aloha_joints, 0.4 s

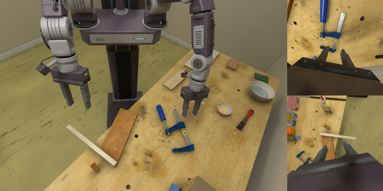R joints -2 33 97 0 31 -157, 544 -171 284, 32 1 -95, -33 -93 -12, 62. L joints 16 54 95 21 14 -27, 543 305 150, 33 1 -94, -15 99 -5, 46. Torso joints 843. Camera 887 4 776, -59 12 -80, 11 99 6
[0.286, 0.934, 1.650, 0.372, 0.245, -0.478, 0.42, -0.033, 0.583, 1.695, -0.002, 0.535, -2.745, 0.57, 0.843]

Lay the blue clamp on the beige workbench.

done
